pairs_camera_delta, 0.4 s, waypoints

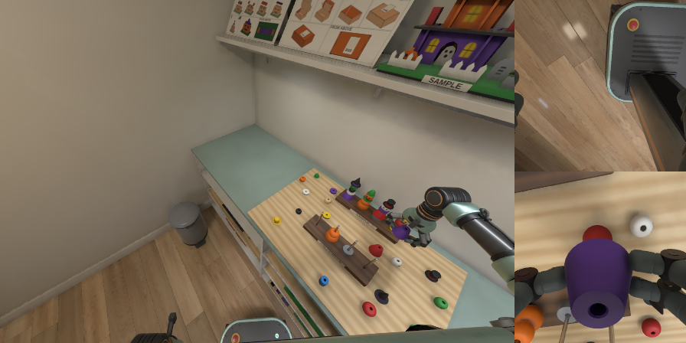R 559 245 672, 1 70 71, 51 61 -61, 42, tips 0 -32 130, 12 27 131, -12 28 130. L -254 583 561, 0 70 71, 100 -3 3, 126, tips 0 75 145, 12 -74 147, -12 -74 147. Base. Camera 1614, 0 -70 -71

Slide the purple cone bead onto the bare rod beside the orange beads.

R: position x=-100 y=-28 z=+28 rotation rx=+0.0 ry=-27.4 rz=-26.9 grip=-14 thumb thumb_x=+0 thumb_y=+5 thumb_z=-2 index index_x=+0 index_y=-5 index_z=-2 middle middle_x=+0 middle_y=-4 middle_z=-1 | L: position x=+0 y=+1 z=+0 rotation rx=+0.0 ry=-0.3 rz=-0.4 | base forward=+0 left=+0 turn_left=+0.0
